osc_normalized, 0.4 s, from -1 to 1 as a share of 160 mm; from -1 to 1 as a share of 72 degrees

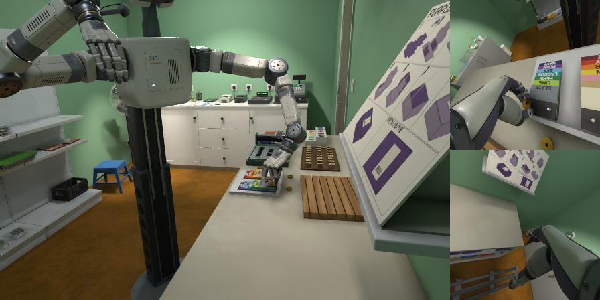R 456 -324 525, 0 0 -100, 100 0 0, 96, tips 15 -12 123, 21 106 124, 4 106 125, -13 107 122, -28 104 102. L 458 268 56, 0 0 -100, 28 96 0, 18, tips 16 -30 124, 24 -64 125, 6 -63 125, -10 -43 56, -22 -42 51. Base. Camera 1233 -605 559, -74 60 -29, 64 77 -5

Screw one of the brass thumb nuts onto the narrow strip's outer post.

[0.000, 0.000, 0.000, 0.000, 0.000, 0.000, -1.00, 0.000, 0.000, 0.000, 0.000, 0.000, 0.000, 0.000, 0.000, 0.000, 0.000, 0.000, 0.000, 0.000, 0.000, 0.000, -0.006, -0.001, -0.006, -0.003, -0.003, -0.713, 0.93, 0.000, -0.002, -0.006, 0.000, 0.000, 0.000, 0.000, 0.000, 0.000, 0.000, 0.000, 0.000, 0.000, 0.000, 0.000, 0.000, 0.000, 0.000]
